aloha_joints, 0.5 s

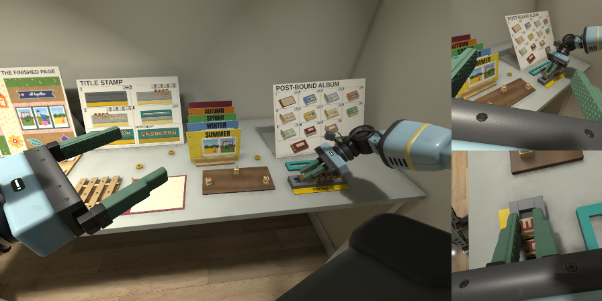R joints 99 83 -99 77 -31 64 -102, 454 -491 851, 26 71 -65, 94 -35 0, 16. L joints 65 15 -25 137 -122 67 1, 419 -11 1161, 38 -92 -7, -92 -37 -9, 110. Torso joints 412. Base. Camera 187 -39 1328, 68 -35 -64, -46 -89 0
[1.138, 0.266, -0.430, 2.399, -2.133, 1.164, 0.022, 1.00, 1.729, 1.451, -1.728, 1.352, -0.536, 1.109, -1.782, 0.14, 0.412, 0.000, 0.000, 0.000]

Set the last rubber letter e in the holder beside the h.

[1.139, 0.265, -0.431, 2.397, -2.133, 1.164, 0.022, 1.00, 1.699, 1.432, -1.734, 1.329, -0.513, 1.094, -1.817, 0.08, 0.412, 0.000, 0.000, 0.000]
